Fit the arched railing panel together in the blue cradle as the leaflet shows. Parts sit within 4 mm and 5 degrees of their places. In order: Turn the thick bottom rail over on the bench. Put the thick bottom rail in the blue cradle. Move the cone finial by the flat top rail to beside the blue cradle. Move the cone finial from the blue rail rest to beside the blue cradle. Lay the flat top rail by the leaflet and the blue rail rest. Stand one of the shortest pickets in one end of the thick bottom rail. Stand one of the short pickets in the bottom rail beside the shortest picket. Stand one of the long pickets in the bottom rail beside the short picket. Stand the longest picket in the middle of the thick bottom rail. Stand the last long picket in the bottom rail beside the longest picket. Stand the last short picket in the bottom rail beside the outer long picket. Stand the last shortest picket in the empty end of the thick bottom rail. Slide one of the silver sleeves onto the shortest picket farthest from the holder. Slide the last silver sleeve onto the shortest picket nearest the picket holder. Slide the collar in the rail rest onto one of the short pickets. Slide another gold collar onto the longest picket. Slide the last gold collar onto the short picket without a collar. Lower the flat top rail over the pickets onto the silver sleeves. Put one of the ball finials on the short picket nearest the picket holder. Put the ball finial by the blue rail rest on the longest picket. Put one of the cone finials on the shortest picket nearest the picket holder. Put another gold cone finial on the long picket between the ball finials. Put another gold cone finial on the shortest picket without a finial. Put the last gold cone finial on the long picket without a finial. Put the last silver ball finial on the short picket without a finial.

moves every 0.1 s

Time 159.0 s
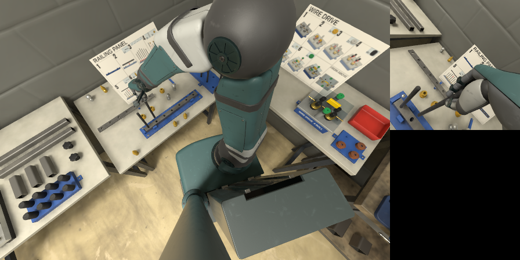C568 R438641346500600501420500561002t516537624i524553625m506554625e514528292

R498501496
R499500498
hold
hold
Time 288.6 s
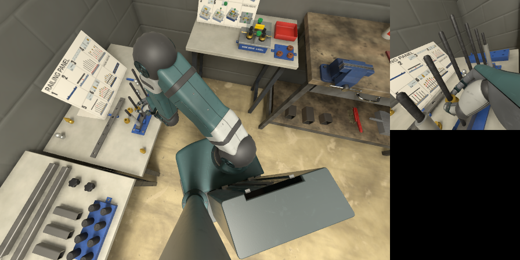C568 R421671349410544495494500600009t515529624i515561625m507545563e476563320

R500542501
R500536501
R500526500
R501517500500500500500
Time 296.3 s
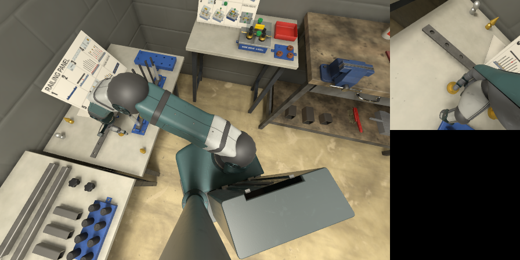C568 R395691321543589486415545529033t515513624i515580626m507543574e460573303

R499500496i500501499
hold
hold
R500487500
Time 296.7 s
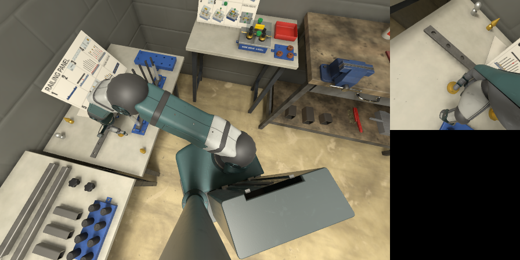C568 R394691320543589486415545528034t515513624i515581625m507543574e460572302

R500474500501500502500
R498466501503500508500
R497468501504500513500i500499500
R495476502505500516500
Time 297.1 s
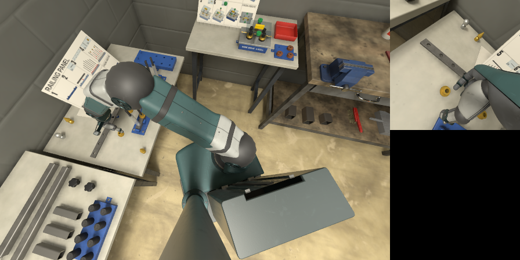C568 R393680321534593489411536529034t515513624i515581625m507543574e466563300

R493487503506500518500
R493503503506500519500
R493515502506500518500
R496524501505500514500
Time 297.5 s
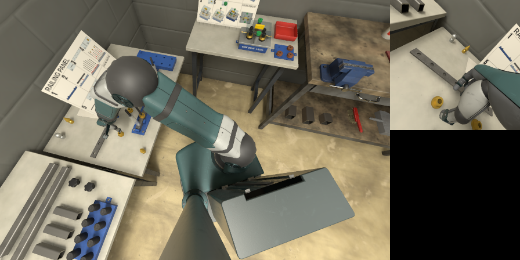C568 R389681322506600498405507531033t515513624i515580625m507543574e468558299

R497525501503500510500
R499517501
hold
hold
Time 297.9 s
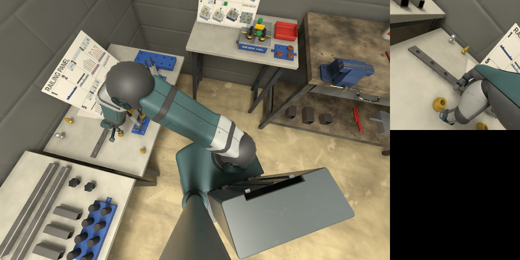C568 R388686322500600500405500532033t515513624i515580625m507543574e466562300

R501500500
hold
hold
R500511500t500505500i500495500
R499521500
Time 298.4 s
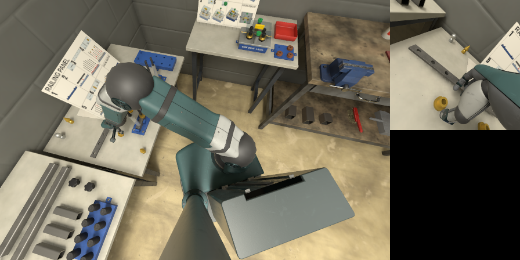C568 R388688322500600500405500532032t515514624i515579625m507543574e465563301

R499527501
R499524501t500504500i500496500
R501515500500500501500t500504500i500496500
hold
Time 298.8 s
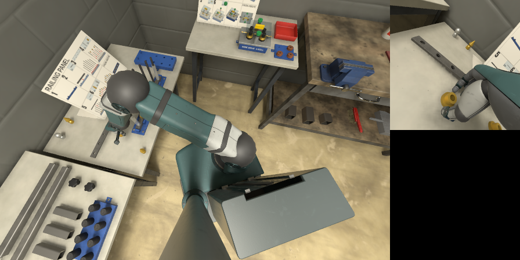C568 R388697322500600500405500532023t516520624i515573625m507543574e461570302

Rt500504500i500496500
Rt500504500
Ri500497500
Rt500504500i500497500
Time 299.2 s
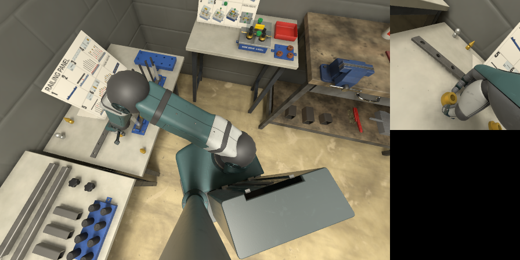C568 R388697322500600500405500532017t516524624i515569625m507543574e461570302

Rt500504500i500497500
Rt500504500i500497500
Rt500504500i500497500
Rt499504500i499497500
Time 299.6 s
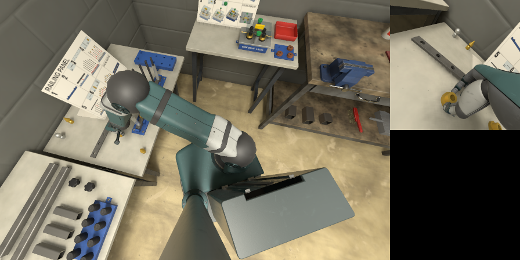C568 R388697322500600500405500532011t516529624i515566625m507543574e461570302

Rt499504500i500497500
Rt500504500i500502500
R500498500t500501500i500498500
R500489500t501505498i501494498m500500498
R500477501500500500500t501508497i502489497m500500497
